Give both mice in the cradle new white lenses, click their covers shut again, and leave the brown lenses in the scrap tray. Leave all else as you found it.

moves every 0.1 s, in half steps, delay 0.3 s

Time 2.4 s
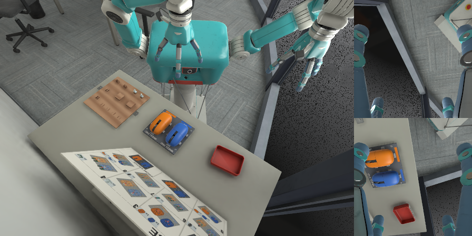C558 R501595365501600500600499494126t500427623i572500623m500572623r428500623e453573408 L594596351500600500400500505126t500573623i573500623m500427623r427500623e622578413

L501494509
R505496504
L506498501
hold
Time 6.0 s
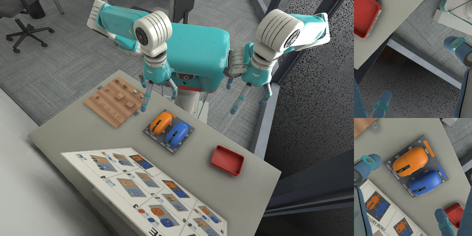C558 R486615343500600500587500450093t500445624i597500608m500551624r403500608e441582396 L553610340500600500425501566092t500555624i596500608m500449623r404500608e608579381

R498512494t500508500m500497500 L409542524500554500500t500492500m500512490
R500500503t500497499i499500501m500495499r501500501 L416538522501550502500t500492498m500512490e444506478
Rt500498500m500498500 L430532519501540502500t500493496m500510494
R501496502t500501500m500499500 L460520513498522501500t500491493m500504497
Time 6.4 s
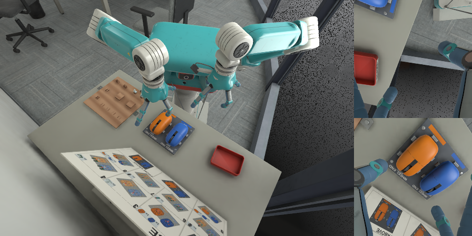C558 R484624338500600500579500439078t500454624i597500608m500545624r403500608e440585392 L532620346501600500460500591069t500546624i596500608m500464617r404500608e597580375

Rt500505500i499500501m500498500r501500501 L488508504498508501500t500489490m500503499
Rt500502500i500500499m500501500r500500499 L501500502t500488491
Rt500502500m500497500 Lt500493497m500503499
Ri501500499m500501500r499500499 Lt500504504i497500502m500504499r503500502
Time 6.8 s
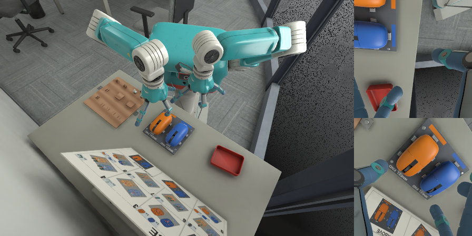C558 R485624338500600500579500439075t500454623i596500609m500543623r404500609e440585392 L522625348500600500479500598049t500535617i596500608m500472611r404500608e590580373

Ri503500497r497500497 Lt500504502i501500500m500501500r499500500
Ri503500497r497500497 Lt500499497
Ri503500497r497500497 Lt500495495
R500496503i503500497r497500497 Lt500495497m500499500
